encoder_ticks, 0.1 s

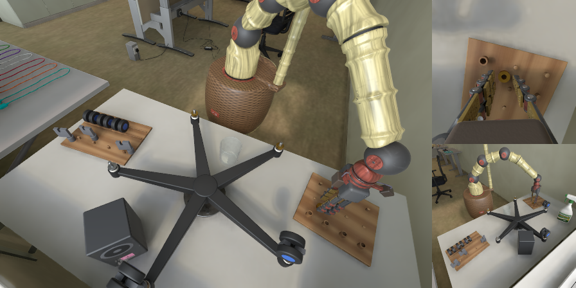R joints -66 39 26 65 0 50 131, 314 650 54, 0 -1 -100, -90 -43 1, 37. Torso joints 184. Base. Camera 790 539 679, -48 -41 -78, -70 71 6
1292,2491,2339,2789,2046,2622,3538,37,184,0,0,2048

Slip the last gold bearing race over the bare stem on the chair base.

1292,2494,2341,2789,2046,2618,3538,37,184,0,0,2048
